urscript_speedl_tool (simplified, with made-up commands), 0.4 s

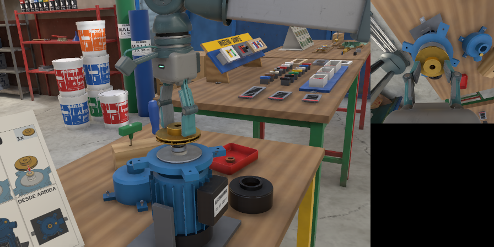R -24 201 609, 0 100 0, -60 0 80, 54. Base. Camera 451, -2 31 95, 100 5 0

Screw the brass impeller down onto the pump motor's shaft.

speedl(in_tool([0.000, 0.000, 0.000, 0.00, 0.02, -2.18]), a=5)
rq_move(113)
set_base([0.000, 0.000, 0.000])
